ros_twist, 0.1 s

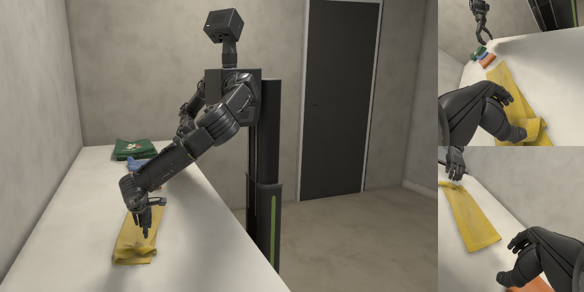R 320 -121 942, 14 13 -98, 95 25 17, 43, tips 12 11 104, 18 67 105, 3 68 105, -10 68 102, -23 70 92. L 448 333 882, -1 1 -100, 16 99 1, 51, tips 13 -8 105, 18 -71 106, 4 -72 105, -10 -72 102, -22 -70 93. Base. Camera 470 1245 1372, -27 -93 -24, -96 29 -2

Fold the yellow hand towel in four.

right_twist: {linear: {x: 0.000, y: 0.000, z: 0.000}, angular: {x: 0.00, y: 0.00, z: 0.00}}
right_gripper: {position: 0.044}
right_thumb: {thumb_x: 0.000, thumb_y: 0.000, thumb_z: 0.000}
right_index: {index_x: 0.000, index_y: 0.000, index_z: 0.000}
right_middle: {middle_x: 0.000, middle_y: 0.000, middle_z: 0.000}
right_ring: {ring_x: 0.000, ring_y: 0.000, ring_z: 0.000}
right_little: {little_x: 0.000, little_y: 0.000, little_z: 0.000}
left_twist: {linear: {x: -0.001, y: 0.010, z: -0.096}, angular: {x: 0.00, y: 0.00, z: 0.00}}
left_gripper: {position: 0.051}
left_thumb: {thumb_x: 0.000, thumb_y: 0.000, thumb_z: 0.000}
left_index: {index_x: 0.000, index_y: 0.000, index_z: 0.000}
left_middle: {middle_x: 0.000, middle_y: 0.000, middle_z: 0.000}
left_ring: {ring_x: 0.000, ring_y: 0.000, ring_z: 0.000}
left_little: {little_x: -0.008, little_y: -0.029, little_z: -0.007}
cmd_vel: {linear: {x: 0.000, y: 0.000}, angular: {z: 0.00}}
